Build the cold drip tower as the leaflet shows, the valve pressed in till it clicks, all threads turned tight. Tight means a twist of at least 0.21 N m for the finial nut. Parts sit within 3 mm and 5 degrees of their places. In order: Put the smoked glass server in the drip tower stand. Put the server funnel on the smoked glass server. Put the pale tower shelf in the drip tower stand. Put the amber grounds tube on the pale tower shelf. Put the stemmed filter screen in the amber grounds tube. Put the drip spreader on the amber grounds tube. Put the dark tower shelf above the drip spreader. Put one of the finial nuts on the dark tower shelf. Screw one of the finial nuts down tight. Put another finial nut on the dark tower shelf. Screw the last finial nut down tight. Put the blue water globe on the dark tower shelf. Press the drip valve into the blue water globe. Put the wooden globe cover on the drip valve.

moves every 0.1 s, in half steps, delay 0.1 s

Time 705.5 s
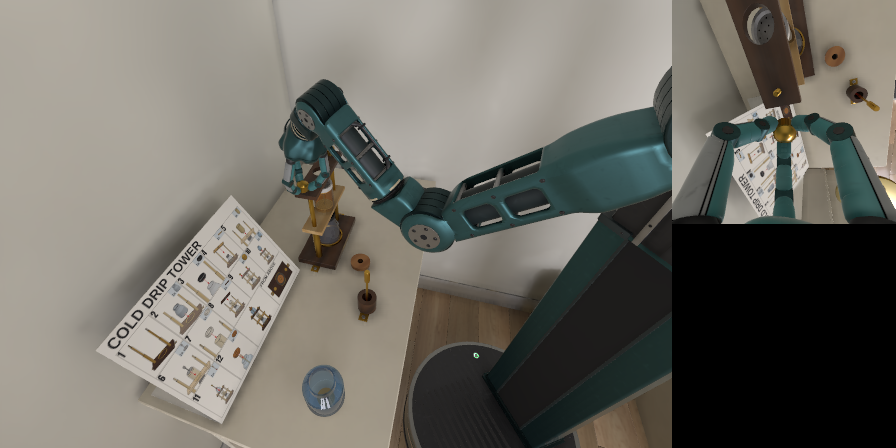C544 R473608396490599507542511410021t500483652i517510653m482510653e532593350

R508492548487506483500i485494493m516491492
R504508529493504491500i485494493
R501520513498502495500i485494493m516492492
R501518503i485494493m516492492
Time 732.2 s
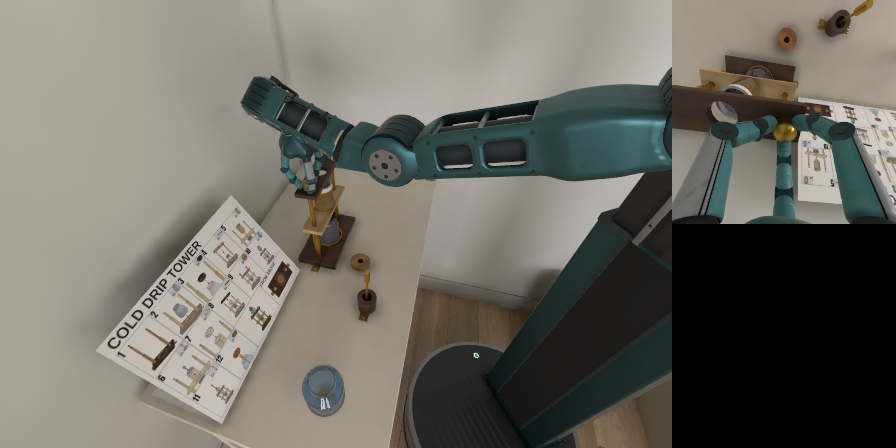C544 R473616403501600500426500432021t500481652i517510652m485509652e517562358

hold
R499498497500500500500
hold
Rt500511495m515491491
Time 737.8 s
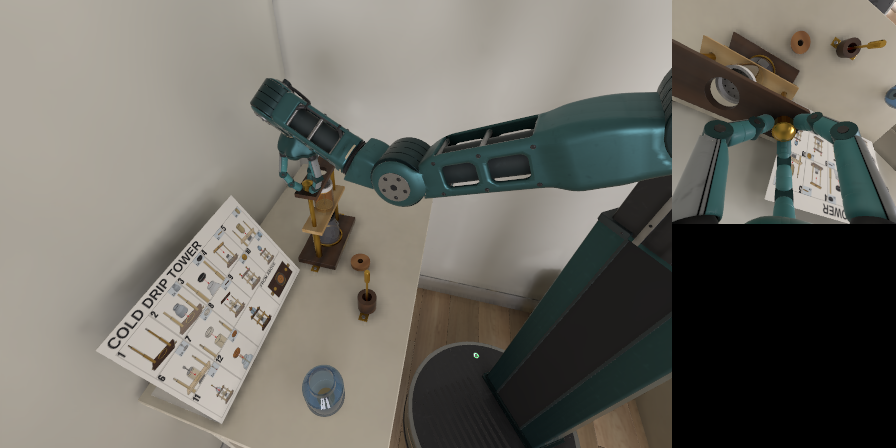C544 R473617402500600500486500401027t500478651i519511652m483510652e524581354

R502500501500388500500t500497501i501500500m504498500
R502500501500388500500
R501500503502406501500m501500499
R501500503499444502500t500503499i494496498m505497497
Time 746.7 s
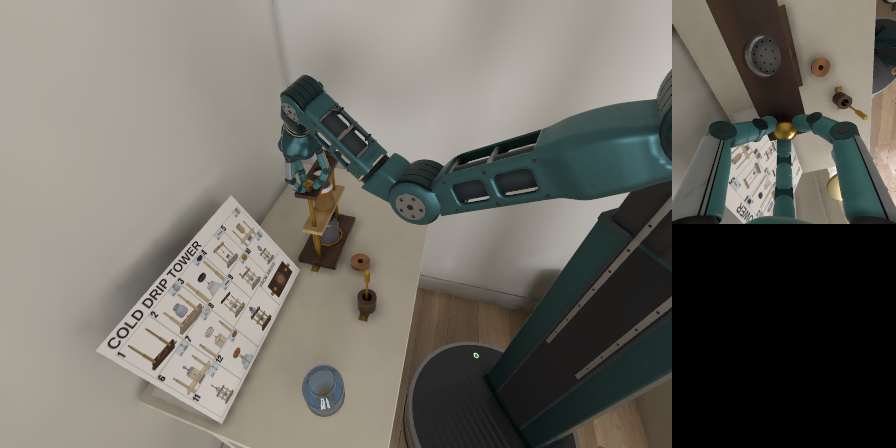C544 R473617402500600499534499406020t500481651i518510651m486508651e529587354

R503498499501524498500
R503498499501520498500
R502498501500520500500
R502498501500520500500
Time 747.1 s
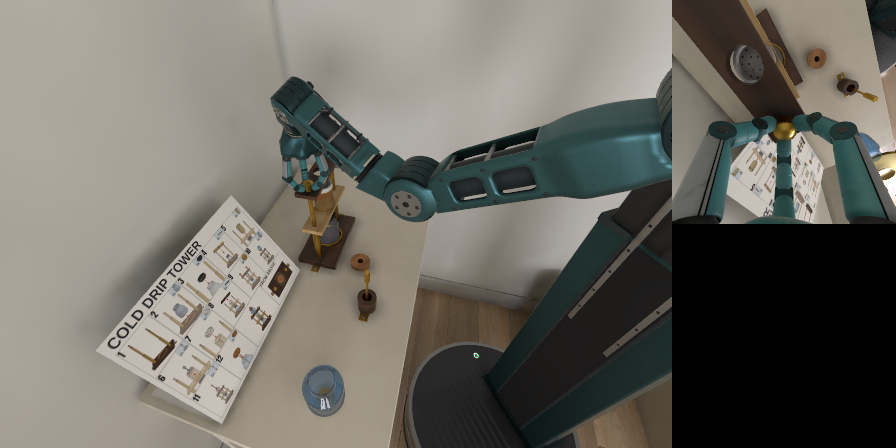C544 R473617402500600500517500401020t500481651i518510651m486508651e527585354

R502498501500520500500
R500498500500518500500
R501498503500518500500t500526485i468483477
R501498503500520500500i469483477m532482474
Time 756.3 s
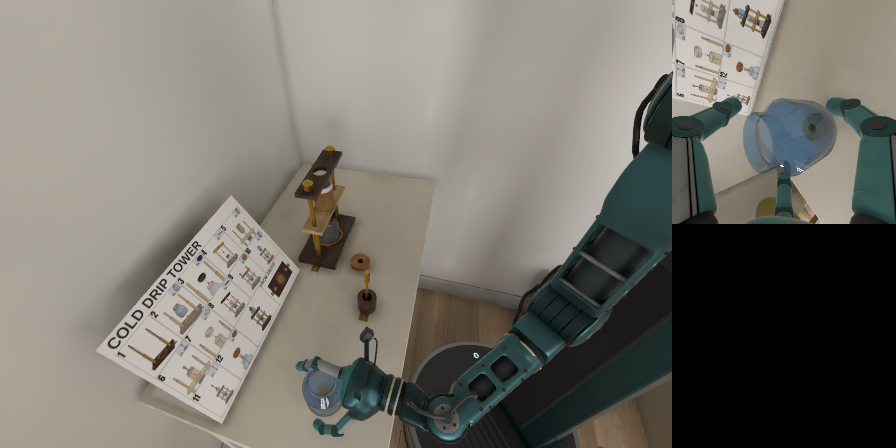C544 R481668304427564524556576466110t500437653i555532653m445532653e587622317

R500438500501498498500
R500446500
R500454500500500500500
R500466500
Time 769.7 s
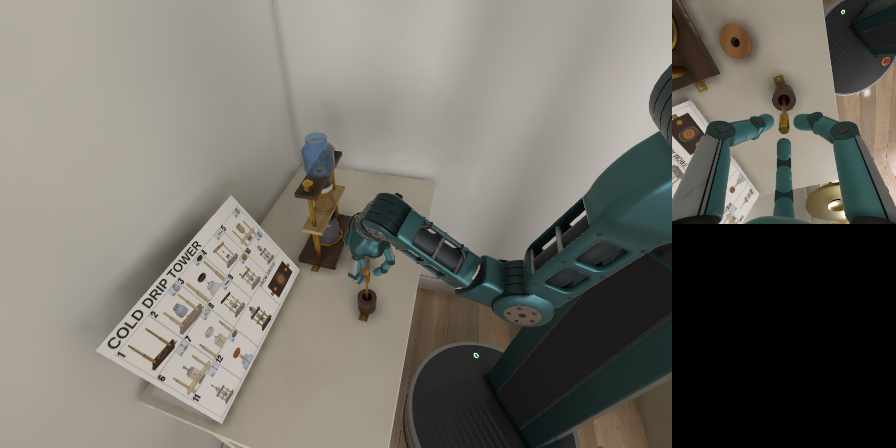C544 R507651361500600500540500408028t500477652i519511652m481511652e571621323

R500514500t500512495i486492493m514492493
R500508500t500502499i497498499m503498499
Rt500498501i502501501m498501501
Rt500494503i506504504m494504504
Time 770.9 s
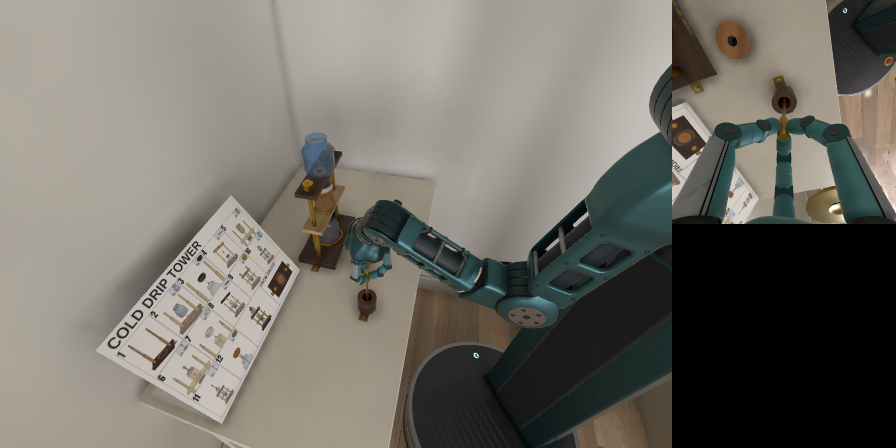C544 R507654361500600500540500408008t500487650i510506650m490506650e572621323

Ri476486482m524486481
hold
hold
R500480500
R500460500
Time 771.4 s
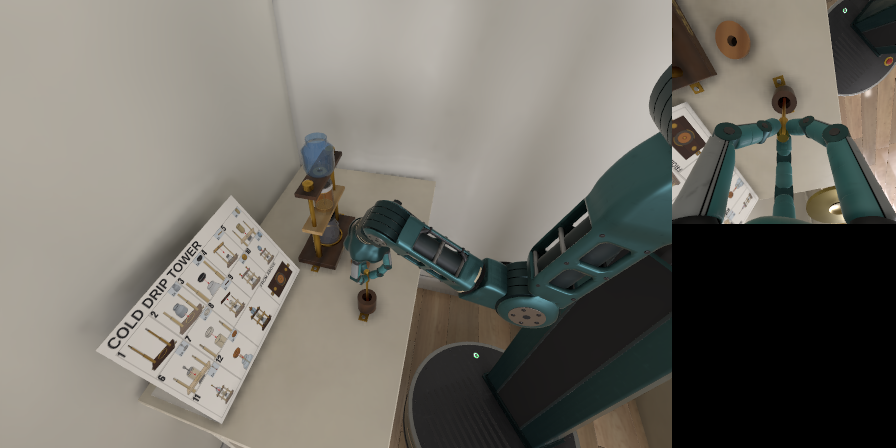C544 R507653361500600500540500408008t500487650i510506649m490506650e571621323

R500442500
R498430499501500503500
R497416501510502514500
R494406504518502528500
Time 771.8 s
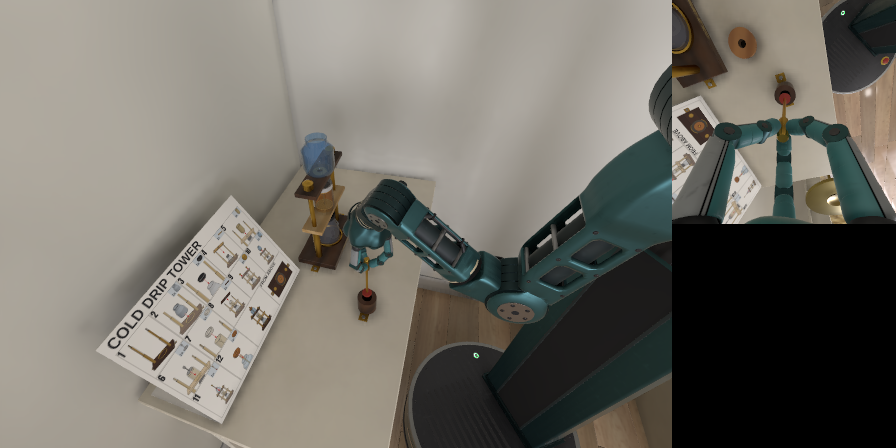C544 R507638361495600503540505408008t500487650i510506649m490506650e567620324

R486402510520504537500
R473402516523504542500
R462408522526506546500
R454414528528506545500
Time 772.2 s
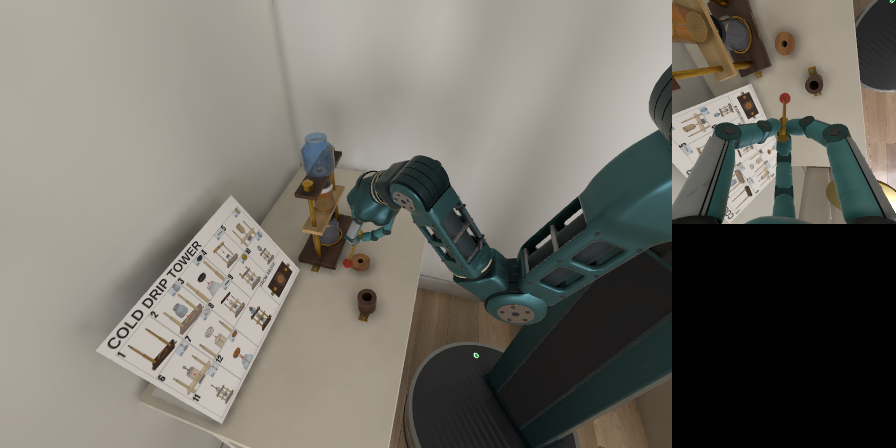C544 R501618364467592520531531410008t500487650i510506649m490506650e567620324

R445420533527506542500
R440422535524506539500
R437426539521506531500
R436426540517506523500
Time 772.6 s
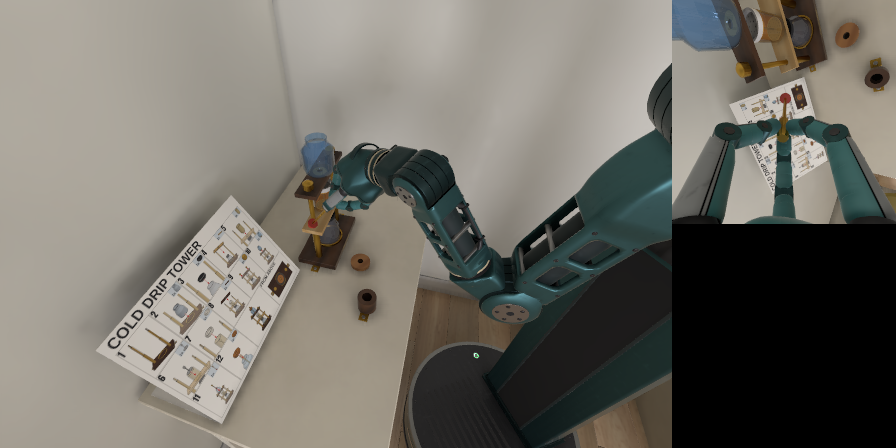C544 R488601372445575537516553417008t500487650i510506649m490506650e562618325

R438426546512506515500
R442426549506506507500
R449422552500508496500
R456418556492508486500
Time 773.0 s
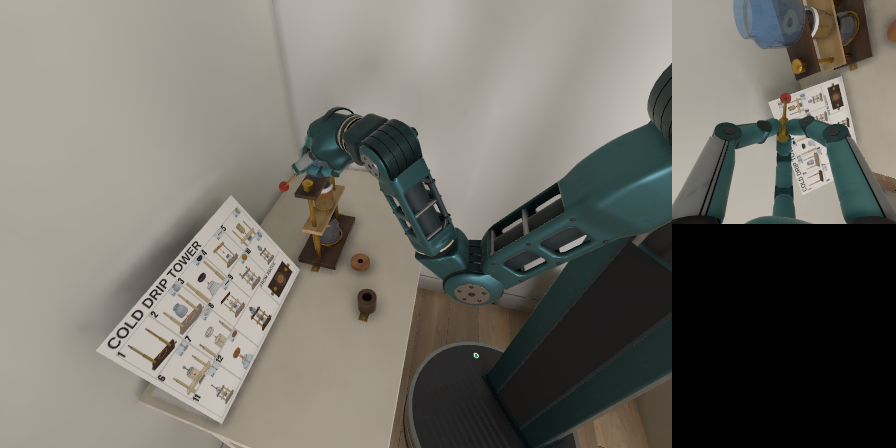C544 R476585383444571543510557419008t500487650i510506649m490506650e544609332

R465416562483506477500
R475418568479506471500
R490418573474504467500
R503422578469504463500
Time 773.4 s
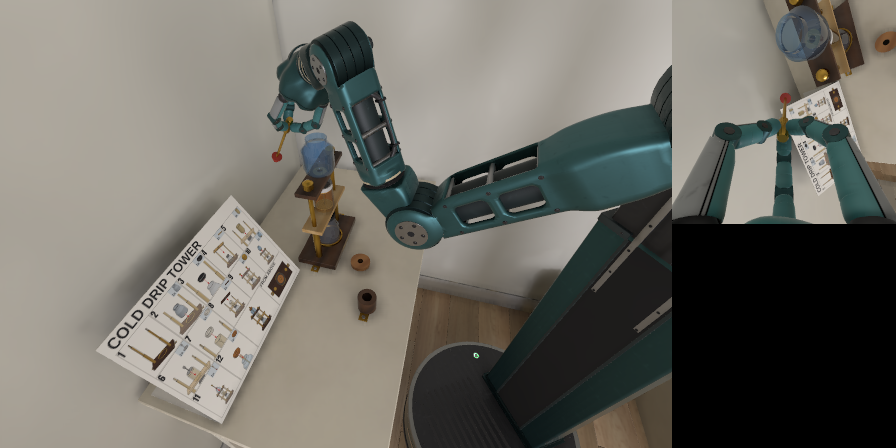C544 R470568397462586533516542411008t500487650i510506649m490506650e523584348

R515428582467504462500
R523438583469504463500
R527454576473504469500
R526472567475504474500
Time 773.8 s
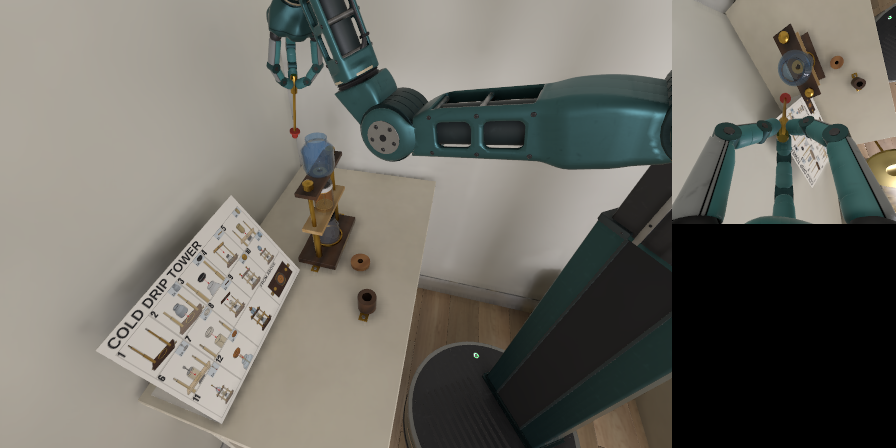C544 R476556413488598512521515403008t500487650i510506649m490506650e519554366

R523494553482502480500
R518510539488502487500
R509524521492500493500
R501526509497500497500
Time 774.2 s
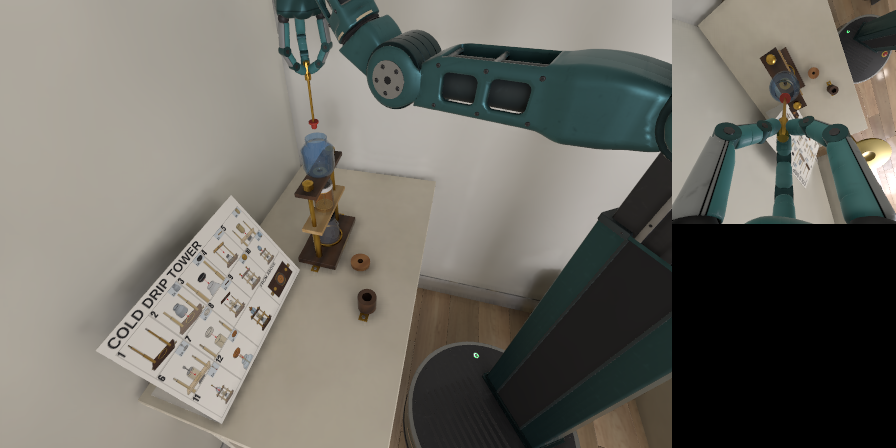C544 R480557421499600501521501402008t500487650i510506649m490506650e522543372

R499518502
hold
R501500498500500500500
hold
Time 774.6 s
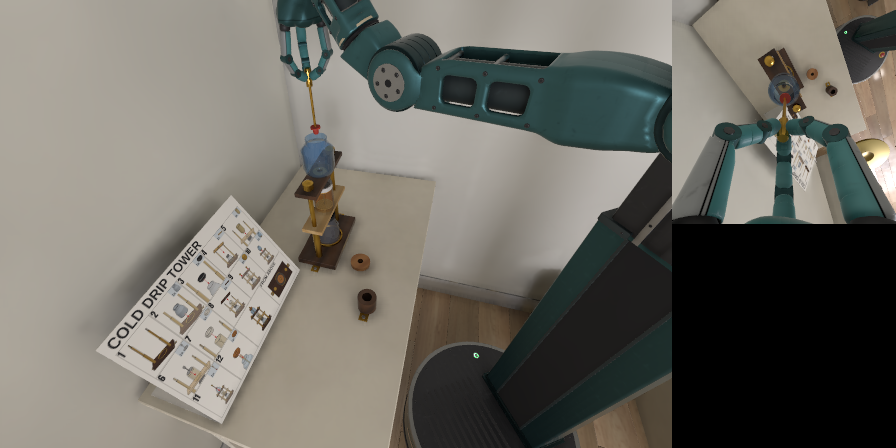C544 R480559421500600501521501402008t500487650i510506649m490506650e522545372

hold
R499518502501500503500
R497540501503500503500
R498558499504500501500
R498564499
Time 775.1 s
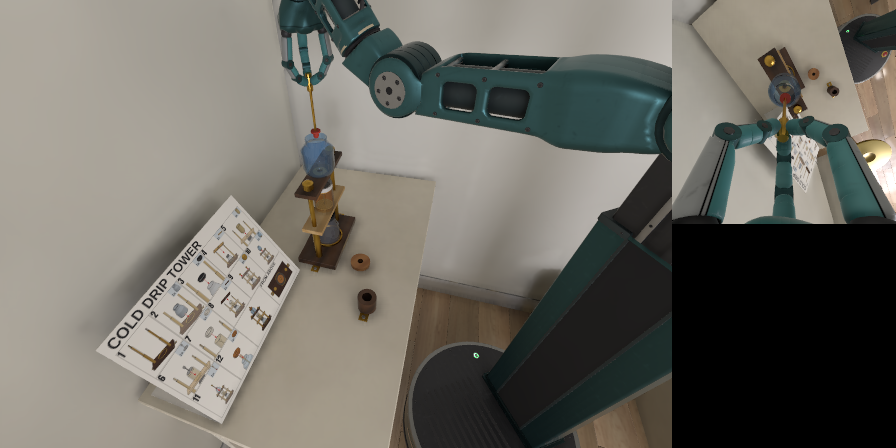C544 R480565422498600502521502402008t500487650i510506649m490506650e523552371

R500566500
R500560500
R502548501
R500538500i477486483
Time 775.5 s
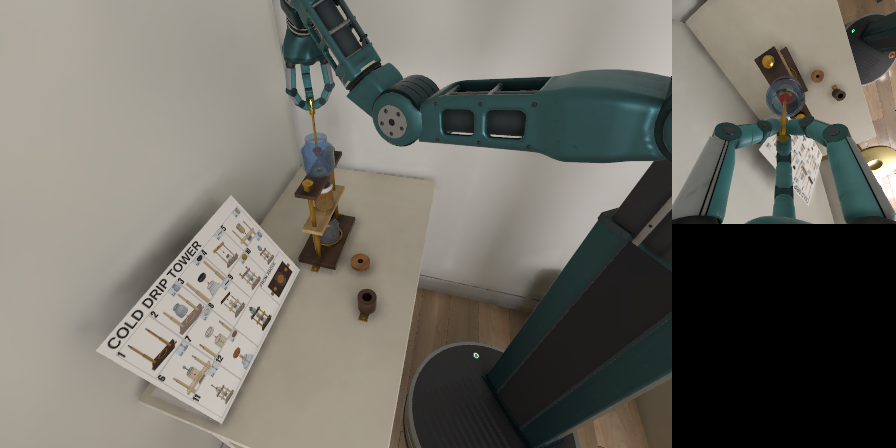C544 R479578422499600502521503402008t500487650i510506649m490506650e524562369

R500528500
R501522498
R501512498
hold
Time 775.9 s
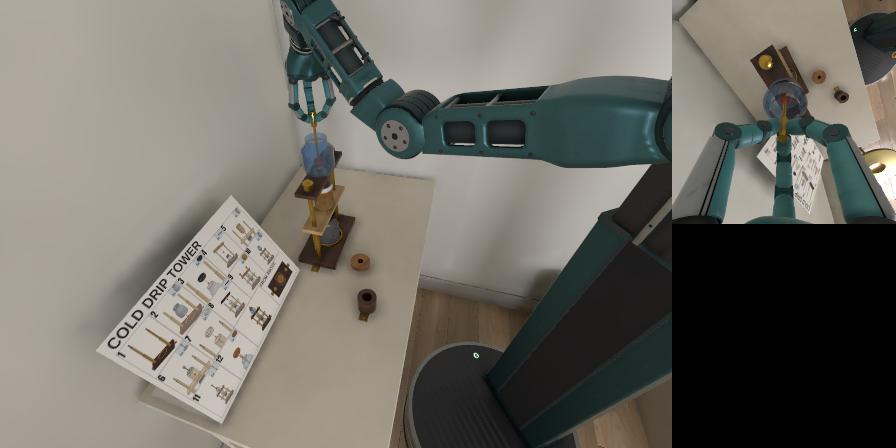C544 R480584422499600502521503402008t500487650i510506649m490506650e525565369

hold
R500498500
hold
R500502500
R500504500
R500506500
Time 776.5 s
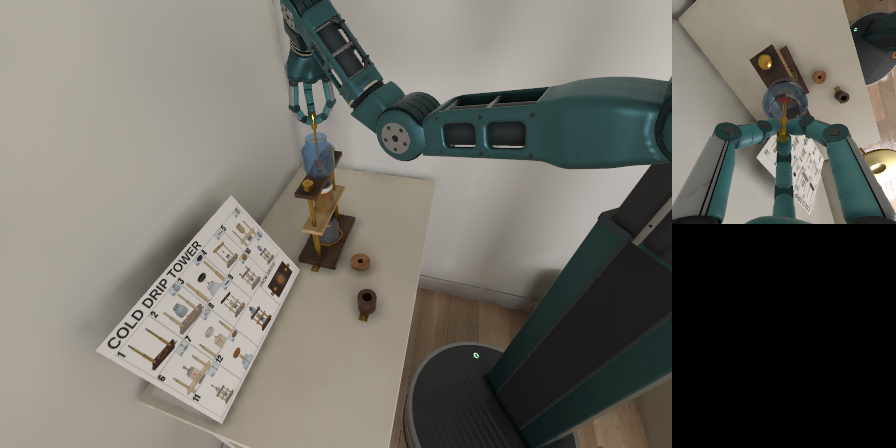C544 R479584422499600503521503402008t500487650i510506649m490506650e525566369

R501508498
R501510498
R500510500
R500508500
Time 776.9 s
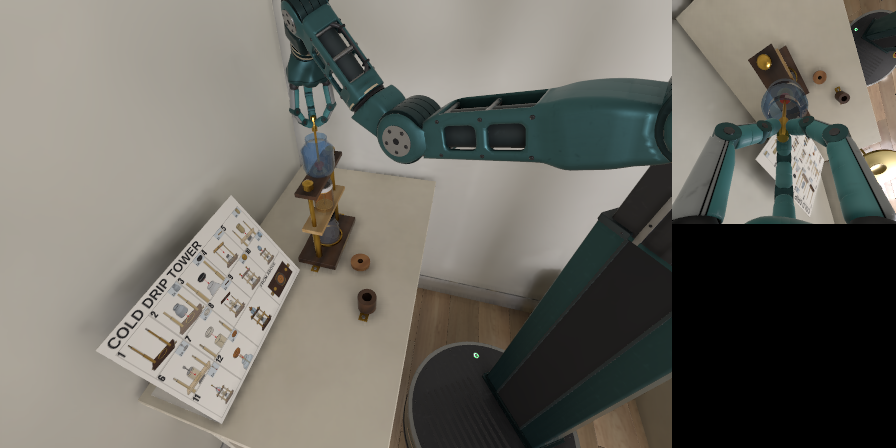C544 R479586422498600503521503402008t500487650i510506649m490506650e526567368

R500510500
R500510500
R501510498
R501508498
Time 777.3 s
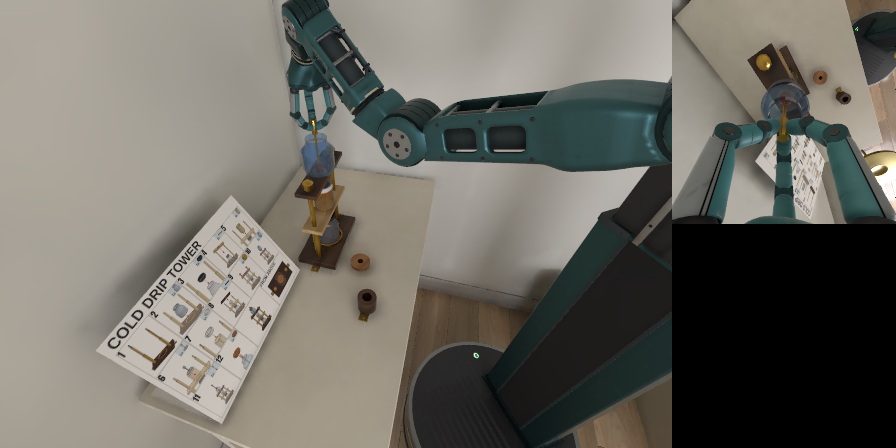C544 R479588422499600502521503402008t500487650i510506649m490506650e526568368

R500508500
hold
hold
hold
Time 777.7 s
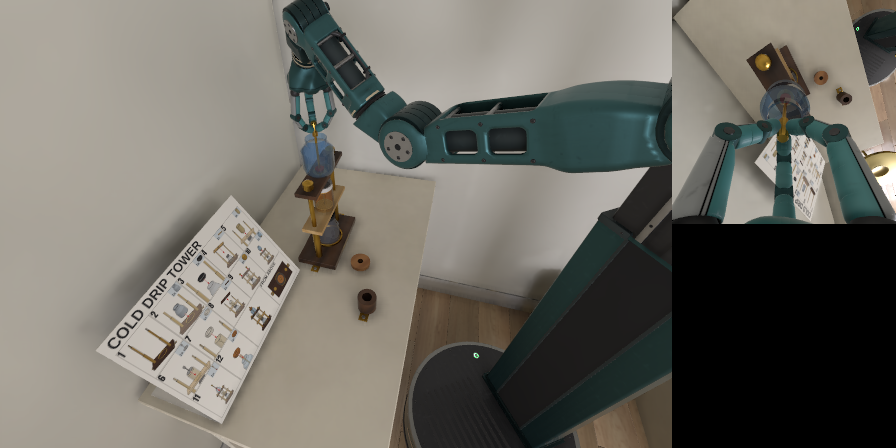C544 R480589422498600503521503402008t500487650i510506649m490506650e526569368

hold
R500508500
R500512500
R500516500
R500522500
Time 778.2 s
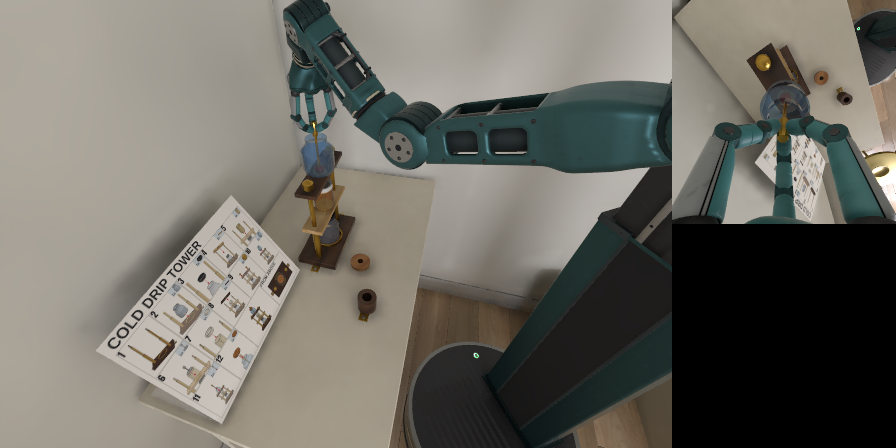C544 R480589422498600503521504402007t500487650i510506649m490506649e526569368

R500526500498500499500
R500530500
R497534501
R497538501
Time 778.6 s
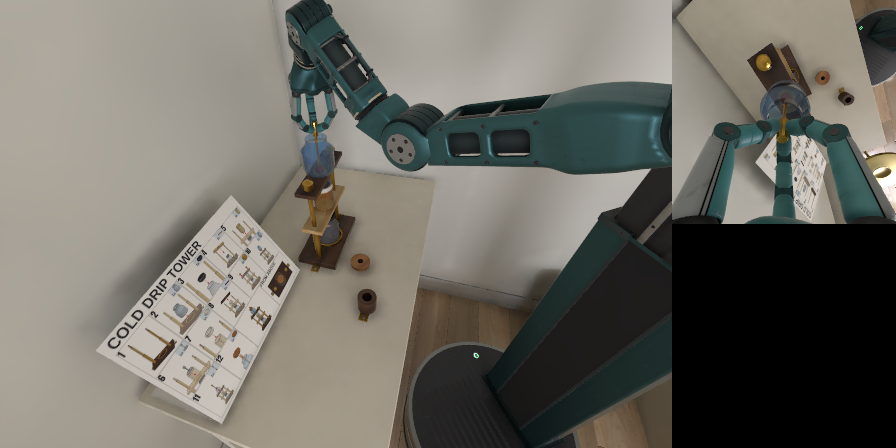C544 R480590422497600504521505402007t500487649i510506649m490506649e527570368

R498542499
R500546500
R499550502
R493504506498500499500
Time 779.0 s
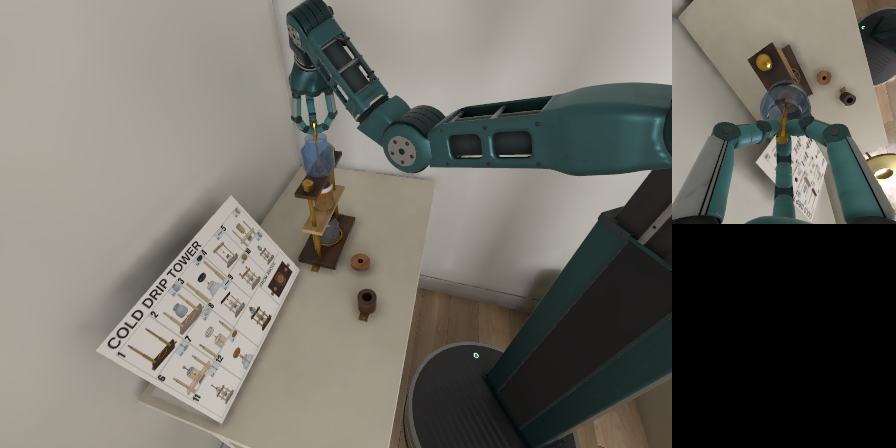C544 R480590422496600505521506402007t500487649i509505648m490506648e527571367

hold
hold
hold
hold
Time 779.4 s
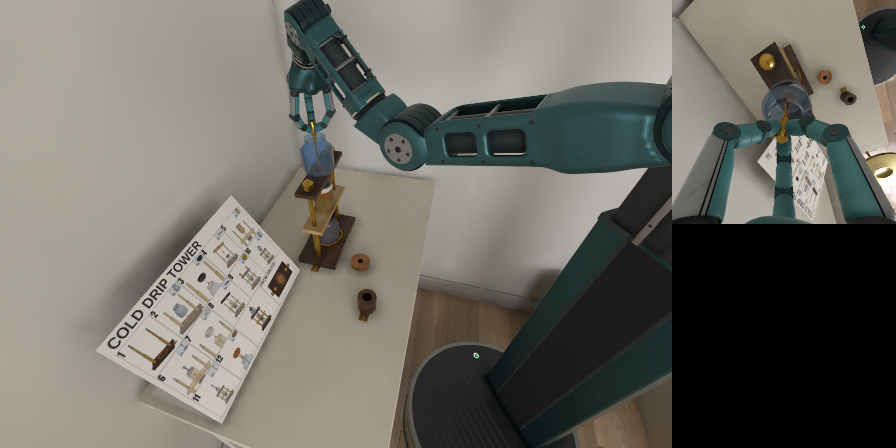C544 R479589422496600504521505402008t500486650i510506649m490506649e527570368

Ri477486482
Rt500517490i479488484m522487484
R497510503t500508496i490494494m511494494
Rt500499500i500500501m500500501
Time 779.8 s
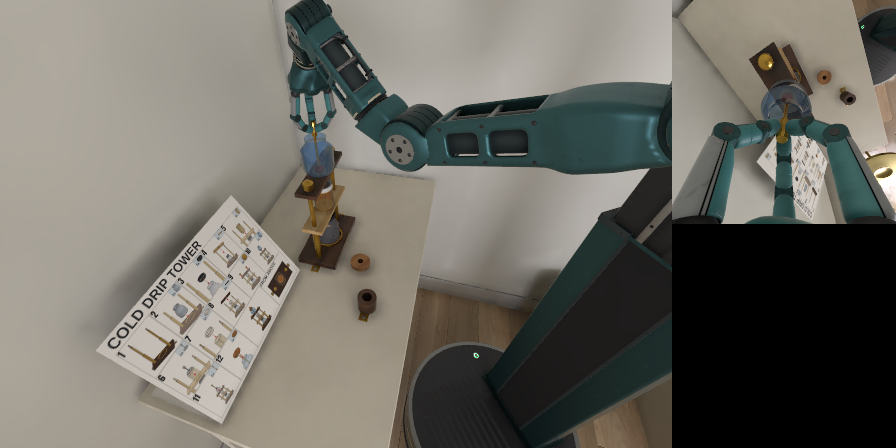C544 R479589422496600504521505402008t500486650i510506649m490506649e527570368

Ri501500500m499500500
R497508501t500498500i501501500m499501500
R497498503502500501500t500498500i501501499m499501499
R497482501503500503500t500497500i501501500m498501500
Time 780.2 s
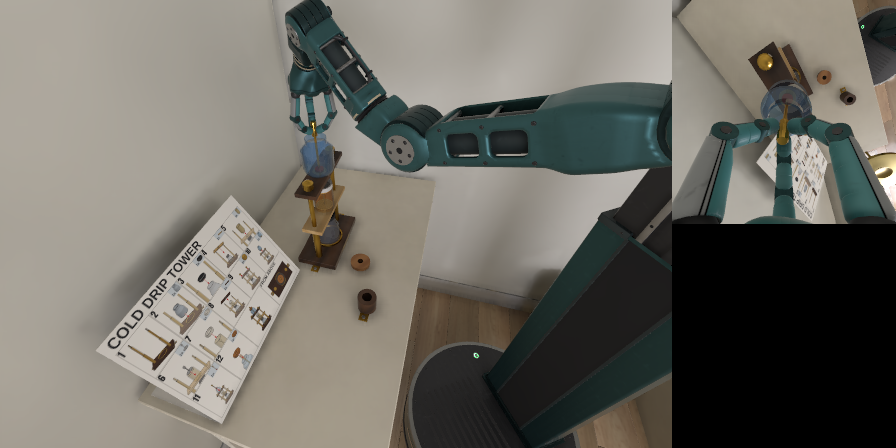C544 R479590422496600504520505402013t500484650i512507649m488507650e527570368

R503466499505500504500t500498500
R506454496505500504500t500501500
R521464489509500510500t500494501i508504501m493504501
R546486481515500518500t500486502i515509502m486508502
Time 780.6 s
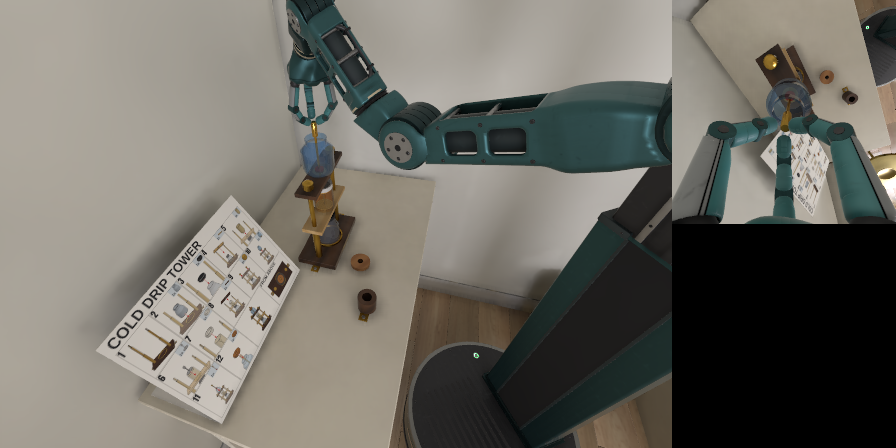C544 R480582421491599509520511403017t500482650i514508650m486508650e527570367

R565516473523502525500t500480502i519511502m481511502
R575540470528502529500t500479502i519511502m481511502
R578558469531502533500m486508501
R574572472534502536500
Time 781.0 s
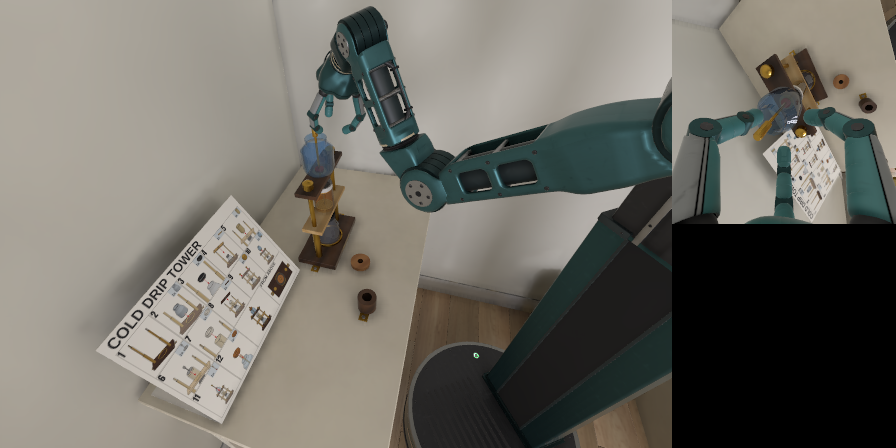C544 R494589416471592528514533407065t500458653i535520652m465520652e541596359

R563586474534502536500
R546596474529500532500
R527602474525500526500
R510604474516502521500
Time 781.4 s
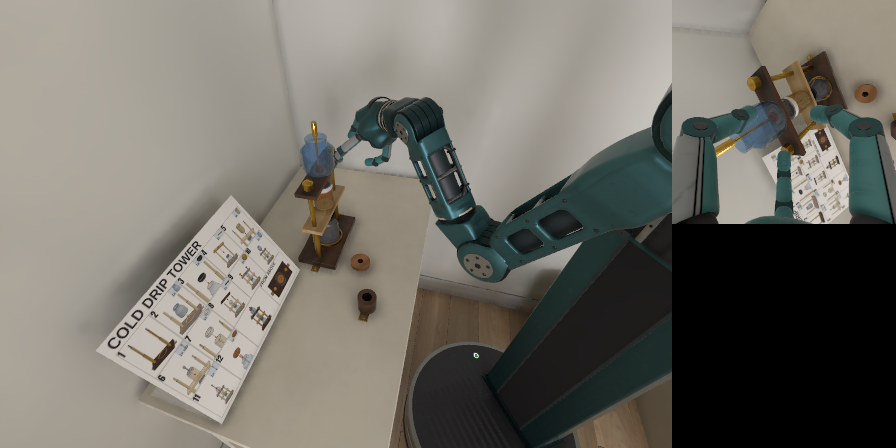C544 R504607412452574546503555416071t500456653i538522652m462522652e567618336

R498604471508502514500
R492604469499502502500
R490602469492502493500
R493600472482502485500
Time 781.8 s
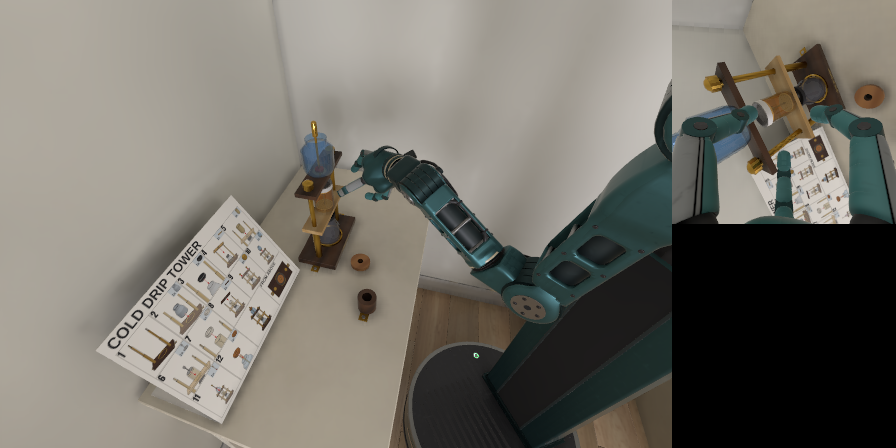C544 R503629405450572548500555417071t500456653i538522652m462522652e578622324

R497600473472504477500
R498600476467504469500
R497598480464504463500
R497596484463502463500
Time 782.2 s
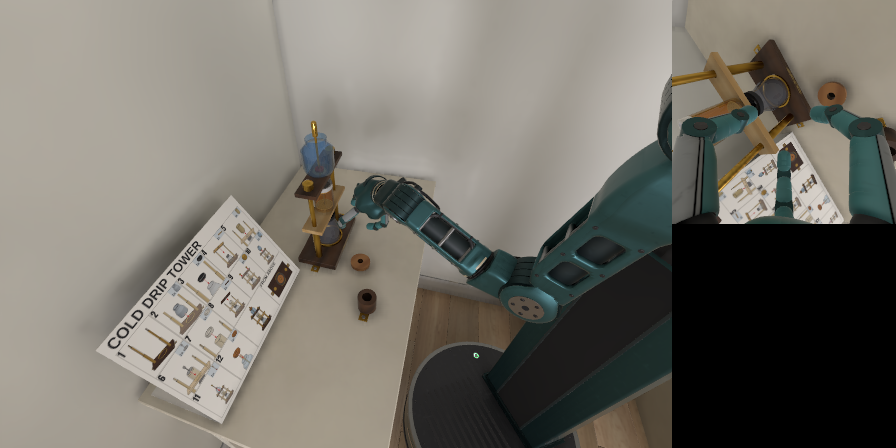C544 R502650400468590531507535407071t500456653i538522652m462522652e573621327

R498590489464502465500
R500580496469502469500
R499566497475502474500
R499550497482502480500
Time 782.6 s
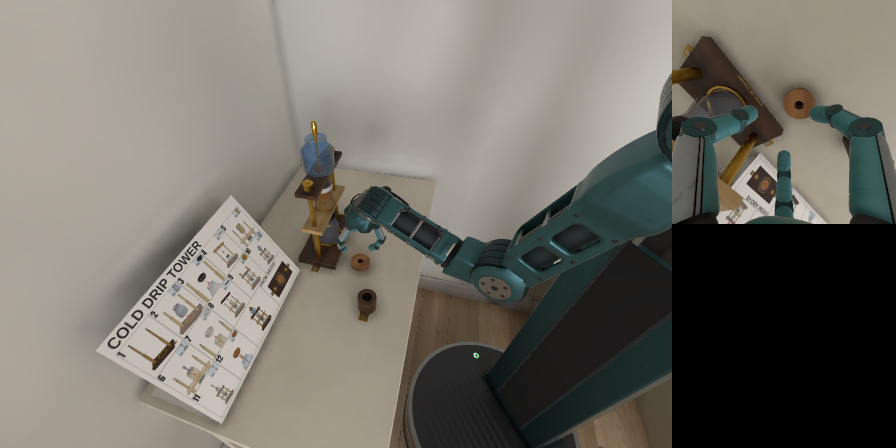C544 R503668398490599509511510401071t500456653i538522652m462522652e563617335

R498540499488502487500
R499534502493502491500
R499526502496500494500
R500514500
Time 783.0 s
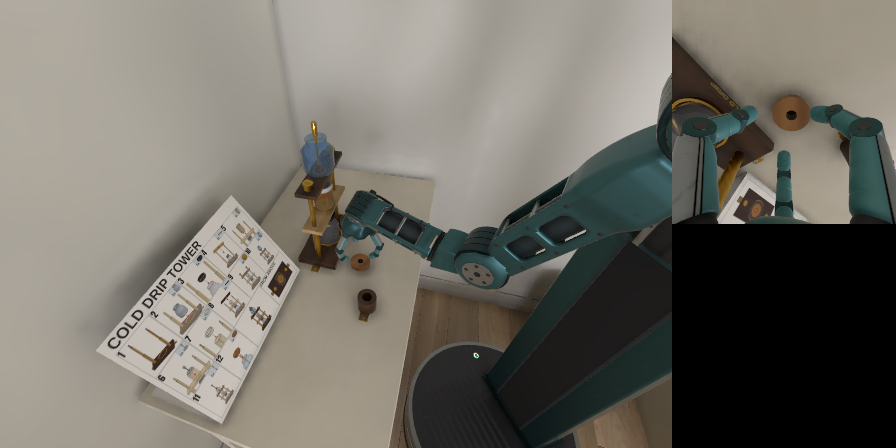C544 R503676397498600502510503401071t500456653i538522652m462522652e558614339

hold
hold
hold
R505502493496500499500
R511506487495502496500
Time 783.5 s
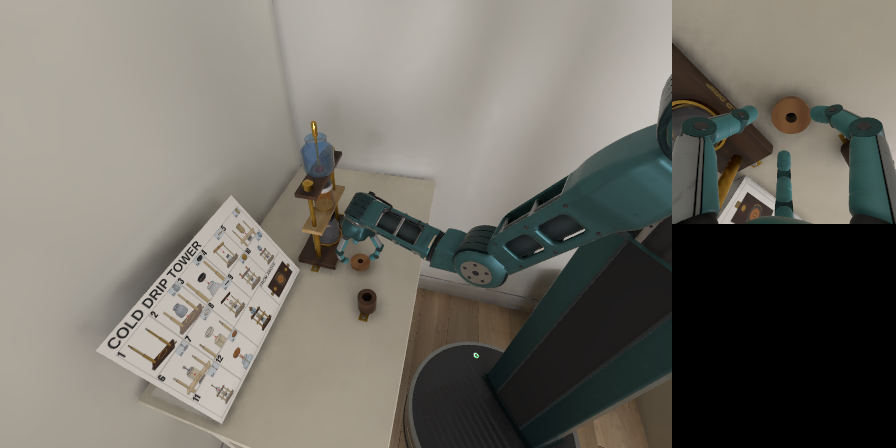C544 R503676397498600502511502401071t500456653i538522652m462522652e558614339

R510520491
R504532495498500499500
R500532500
R498524499t500502500i499499500m502499500
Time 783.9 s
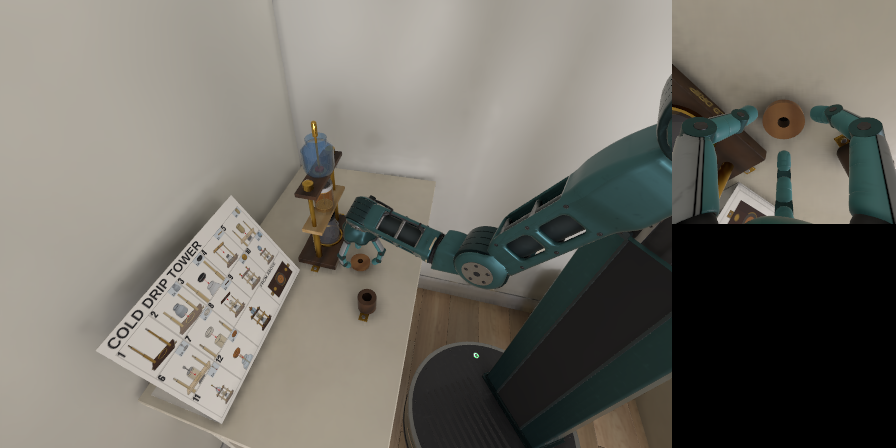C544 R505681395500600499510499400071t500456653i538522652m462522652e558614339

R500518500t500504499i495497499m505497499
R500516500t500502500i499499500m502499500
R500510500
hold
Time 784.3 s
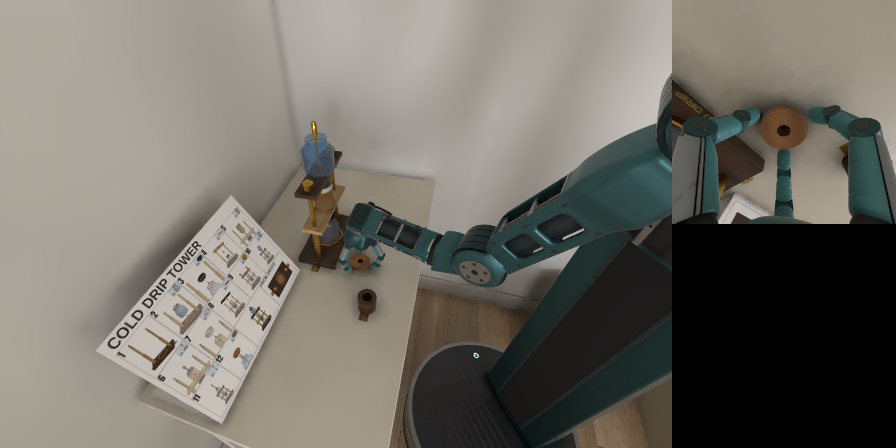C544 R504685396500600499510499400065t500459652i535520652m465520652e558614339

hold
Rt500503500i498499500m502499500
Rt500506500i496498500m504498500
hold
Rt500506500i496498500m504498500
